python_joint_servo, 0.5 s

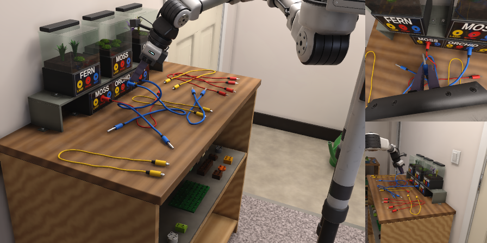R joints 58 106 -93 125 78 -57 52, 740 69 124, 47 19 -86, 38 -93 0, 11. Torso joints 605. Camera 165 1032 525, 35 -83 -44, -91 -42 5
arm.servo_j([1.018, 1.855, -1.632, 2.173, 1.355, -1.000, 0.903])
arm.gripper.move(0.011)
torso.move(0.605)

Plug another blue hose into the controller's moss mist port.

arm.servo_j([0.892, 1.769, -1.803, 2.111, 1.064, -1.113, 1.389])
arm.gripper.move(0.000)
